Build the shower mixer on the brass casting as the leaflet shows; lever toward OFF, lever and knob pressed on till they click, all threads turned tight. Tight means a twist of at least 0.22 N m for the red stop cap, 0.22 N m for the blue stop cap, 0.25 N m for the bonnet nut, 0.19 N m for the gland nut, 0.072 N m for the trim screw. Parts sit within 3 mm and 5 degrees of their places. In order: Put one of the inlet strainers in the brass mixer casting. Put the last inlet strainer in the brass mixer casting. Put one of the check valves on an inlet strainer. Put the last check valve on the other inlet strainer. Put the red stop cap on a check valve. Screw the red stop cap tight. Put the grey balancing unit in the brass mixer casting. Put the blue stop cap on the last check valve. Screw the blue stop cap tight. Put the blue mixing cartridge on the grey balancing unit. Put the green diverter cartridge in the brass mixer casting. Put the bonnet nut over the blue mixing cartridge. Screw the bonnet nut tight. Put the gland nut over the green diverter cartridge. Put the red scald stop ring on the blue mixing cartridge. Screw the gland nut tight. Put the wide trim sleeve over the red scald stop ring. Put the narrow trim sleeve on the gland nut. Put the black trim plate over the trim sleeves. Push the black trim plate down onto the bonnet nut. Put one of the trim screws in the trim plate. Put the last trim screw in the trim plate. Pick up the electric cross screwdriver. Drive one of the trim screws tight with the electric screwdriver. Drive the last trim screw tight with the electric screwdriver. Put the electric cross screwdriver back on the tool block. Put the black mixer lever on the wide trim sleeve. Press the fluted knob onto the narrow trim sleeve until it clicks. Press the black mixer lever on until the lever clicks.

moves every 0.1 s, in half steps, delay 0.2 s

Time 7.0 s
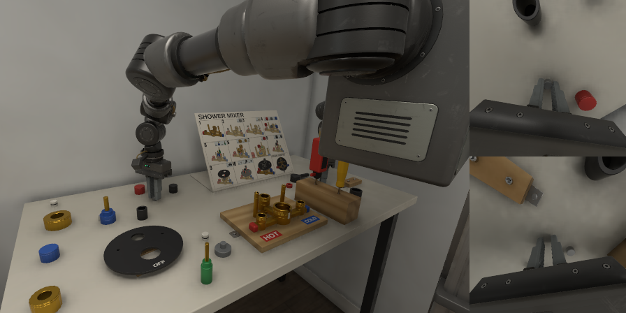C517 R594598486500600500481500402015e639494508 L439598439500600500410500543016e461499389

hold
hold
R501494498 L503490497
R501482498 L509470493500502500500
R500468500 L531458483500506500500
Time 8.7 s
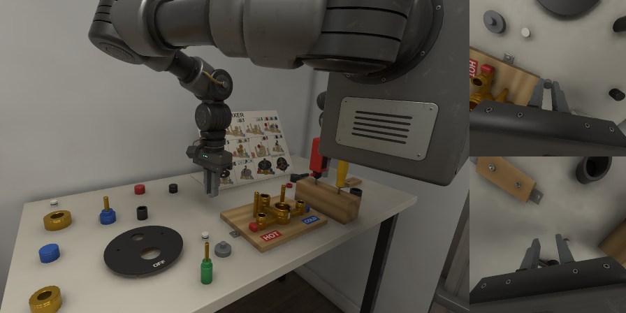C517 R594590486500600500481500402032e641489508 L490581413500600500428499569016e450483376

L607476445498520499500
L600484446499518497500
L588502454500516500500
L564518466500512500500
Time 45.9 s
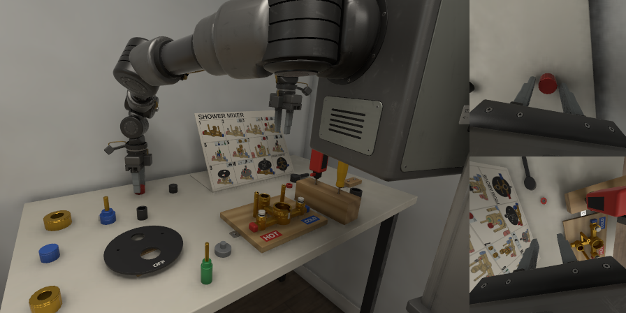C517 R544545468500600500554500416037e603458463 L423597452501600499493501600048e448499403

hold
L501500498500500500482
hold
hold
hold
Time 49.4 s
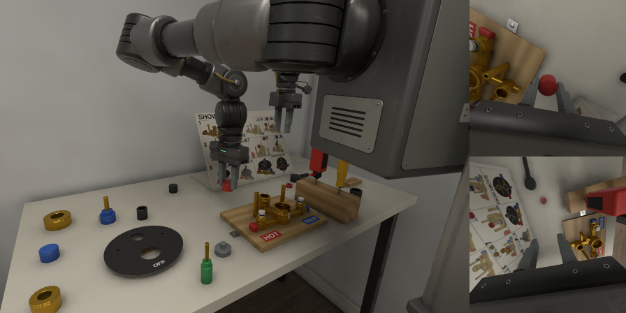C517 R544543468500600500554500416037e603457463 L499580427500600500423500564034e449486405

R500444500e501448498 L500444500e499448497
R502452501e500454500 L500452500e498452499
R502458501e500458500 L500458500e500456500
R500462500e500460500 L500460500e500460500
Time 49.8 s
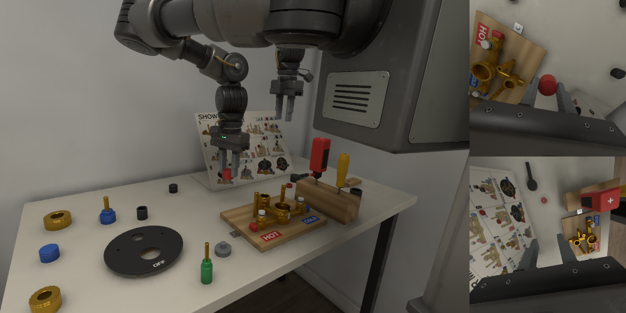C517 R544534467500600500554500416037e603447463 L499571427500600500423500564034e448477405

R500460500e500460500 L500458500e500460500
R501460498e500460500 L500460500e500460500
R501458498e500460500 L500460500e500460500
R500462500e499462502 L500462500e500462500
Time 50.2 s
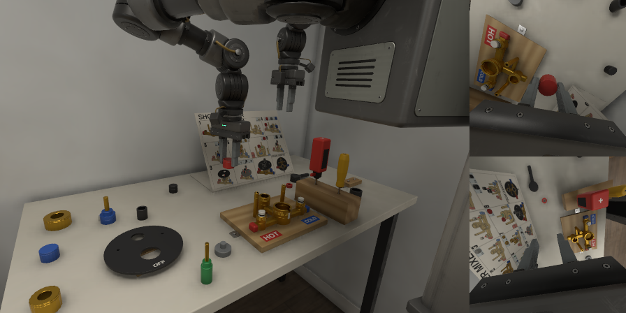C517 R544526468500600500554500416037e603439463 L499563427500600500423500564034e448468405

R500458500e499458502 L500458500e500458500
R500458500e499456502 L500458500e500456500
R500466500e499462502 L500466500e500462500
R500484500e499480502 Le500480500
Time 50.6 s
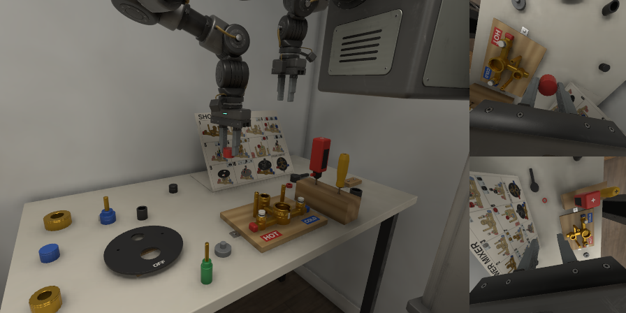C517 R544517468500600500554500416037e603431463 L499553427500600500423500564034e448460405

hold
R500500500 L502500501
hold
hold
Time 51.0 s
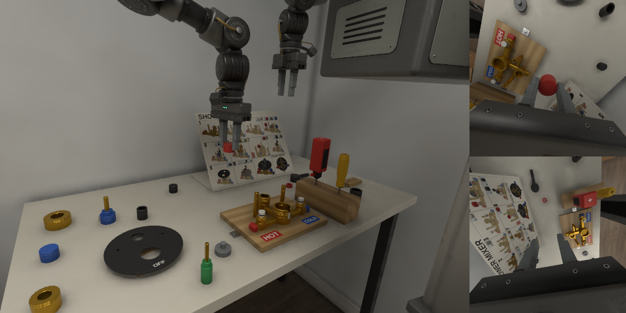C517 R544514467500600500554500416037e603426463 L499550427500600500423500564034e449455405

L501498498
B498500502
B488500514
B473499531
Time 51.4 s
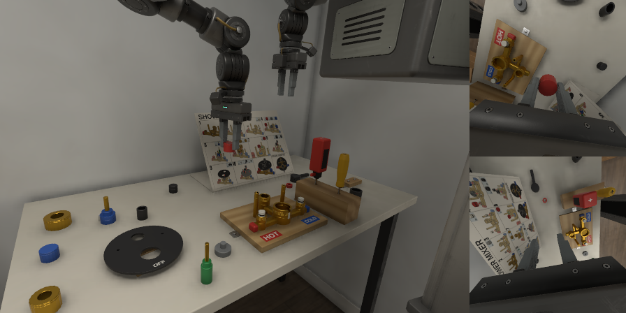C517 R544514467500600500554500416037e603426463 L499550427500600500423500564034e449455405

R499496491 L499496491 B462498544
B463499542
B476499526
hold
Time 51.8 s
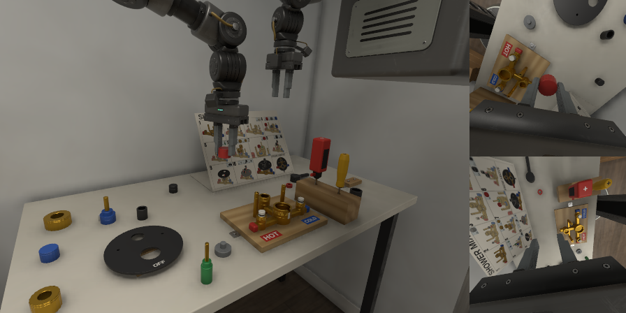C517 R537514454500600499562499421037e597426456 L495551409500600499418501557034e448455386

R505508524 L504506521
hold
hold
R498496490
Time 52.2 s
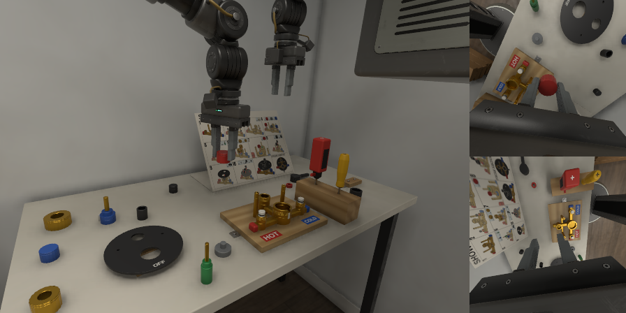C517 R536512444500600501564501423037e594426450 L496549399500600501416499554034e448455373

hold
hold
L503496497
hold
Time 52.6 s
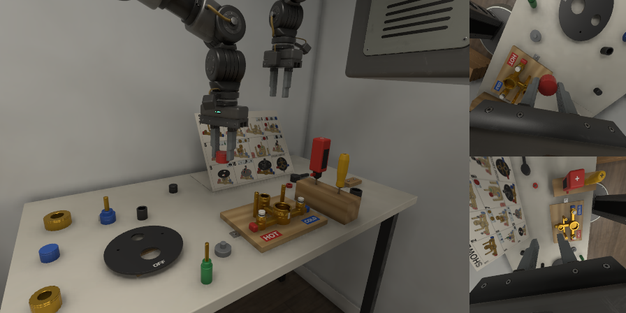C517 R535514448500600500564500423037e595426450 L495551402500600500416501554034e448455374

hold
hold
L515510491500494500500
L535524484502486501500
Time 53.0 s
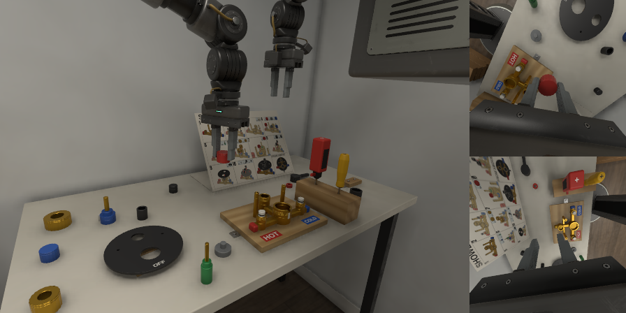C517 R536514448500600500564500423037e594426450 L496550402500600500416500554034e448455374

L563546485502476501500
L578562489500468500500
L589572489498464499500
L585574488500464500500
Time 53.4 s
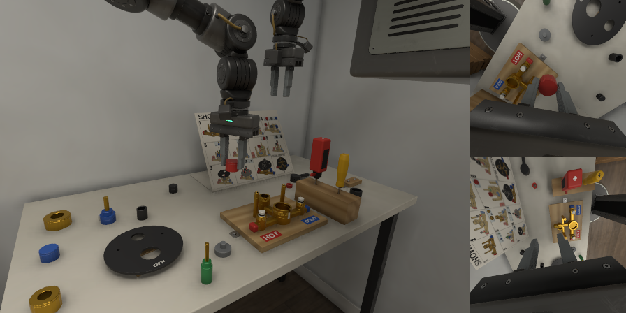C517 R535513446500600500564500423037e594426450 L504557399500600501410500544034e451460379

L573572485501470498500
L554568486503478499500e546564524
L527554492500488500500
L510538498500494500500
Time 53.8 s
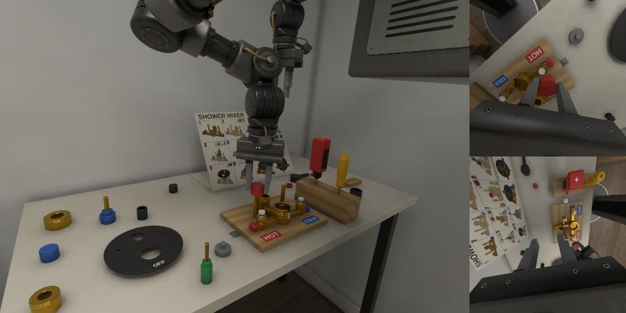C517 R536513448500600500564500423037e594426450 L519571397500600500403500523034e464475389

L501518503
hold
L498500499
hold
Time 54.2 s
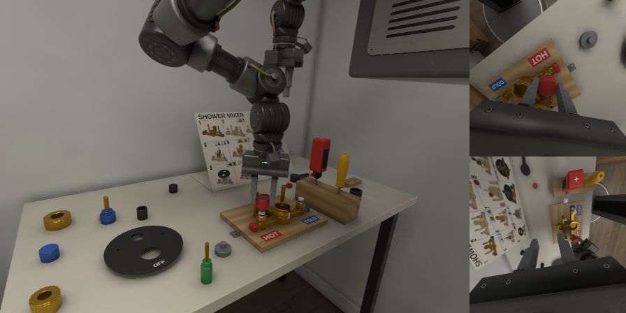C517 R535513447500600500564500423037e594426450 L522578397500600500402500519034e467482390

hold
hold
L503518499
L503534497
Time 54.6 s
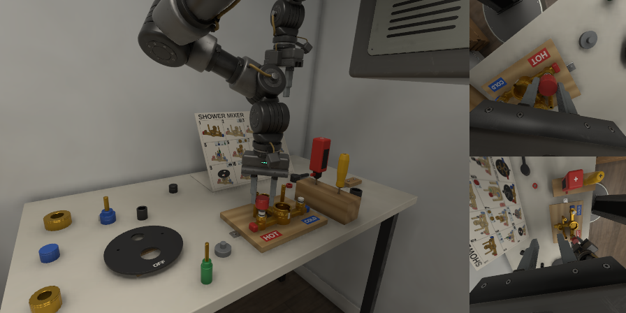C517 R536513447500600500564500423037e594426450 L521578397500600500402500519034e467482390

L502534496
L500520500
L500512500
L501510498500508500500
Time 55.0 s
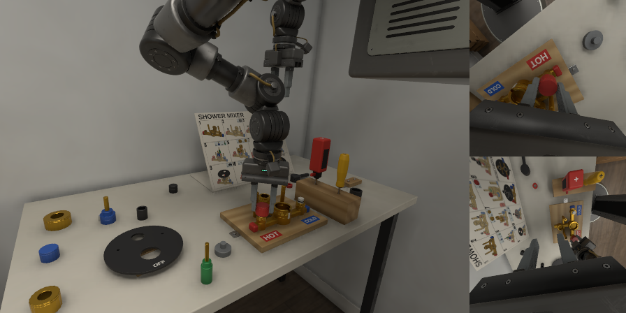C517 R536513447500600500564500423037e594426450 L522583396500600500402500519034e468486389

L500506500500544500500
L501504498500584500500e506486511
L501504498500608500500
L501504498500614500500
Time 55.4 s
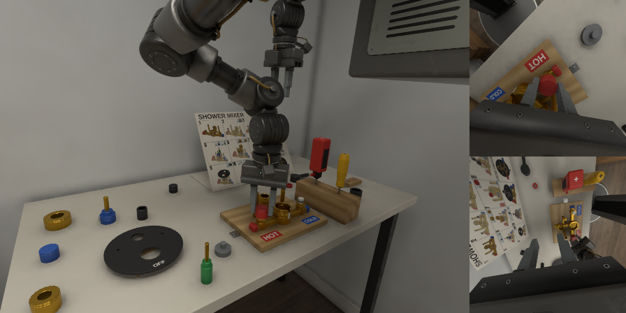C517 R536513447500600500564500423037e594426450 L522585396500600500407500536034e468487389

L501504498500614500500
L501504498500616500500e511484515
L501504498500616500500
L501504498500616500500
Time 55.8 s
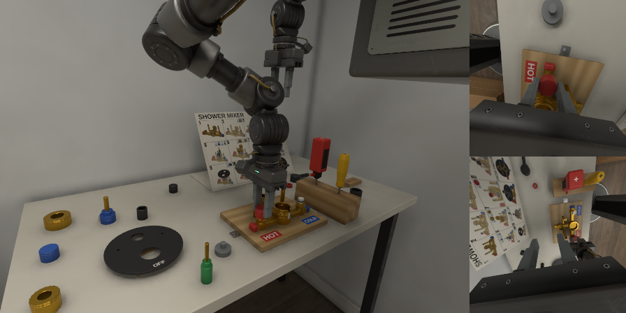C517 R536513447500600500564500423037e594426450 L522585396501600500449500586034e469484391

L500504500500616500500e502502501
L500504500500614500500
L500504500500614500500
L500504500500614500500e501506498
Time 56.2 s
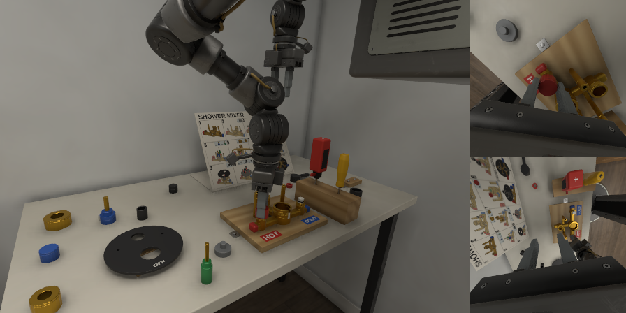C517 R536513447500600500564500423037e594426450 L522585396500600500534500594034e470481393

L500504500500614500500
L500504500500614500500
L500504500500616500500e501506498
L502504501500614500500
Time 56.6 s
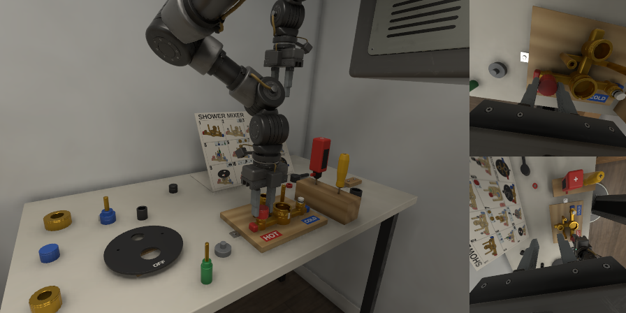C517 R536513447500600500564500423037e594426450 L522585396500600499590500543034e470481393

L502504501500616500500
L502504501500614500500e501506498
L502504501500614500500
L502504501500614500500
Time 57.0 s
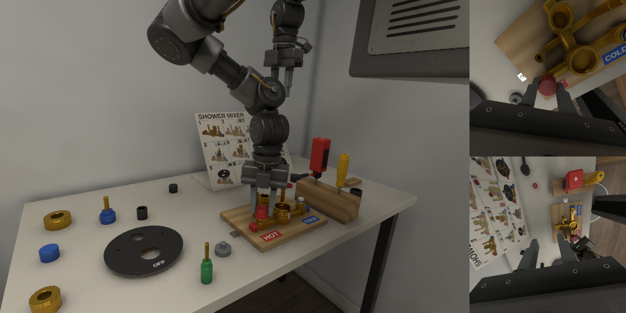C517 R535513447500600500564500423037e594426450 L522585396500600500594500467034e471481394

L502504501500616500500e499506497
L502504501500616500500
L502504501500616500500
L503504499500616500500e499506497
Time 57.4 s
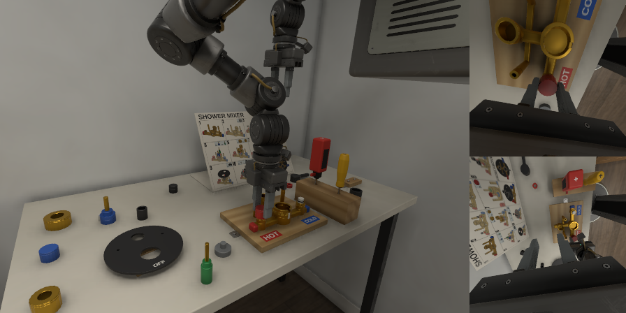C517 R536513447500600500564500423037e594426450 L522585396499600500544500410034e471481394

L503504499500614500500
L503504499500614500500
L503504499500616500500
L503504499500608500500
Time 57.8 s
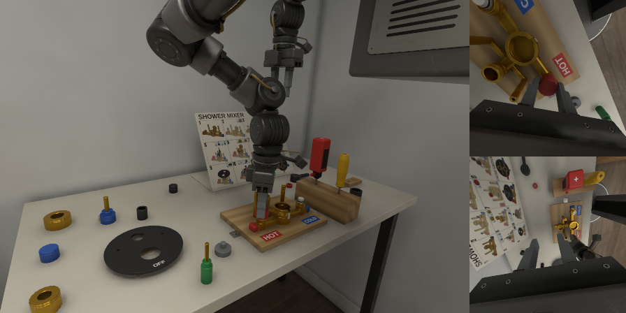C517 R535513447500600500564500423037e594426450 L522585396499600500469500405034e471481393

L503504499500572500500
L503504499500532500500
hold
hold
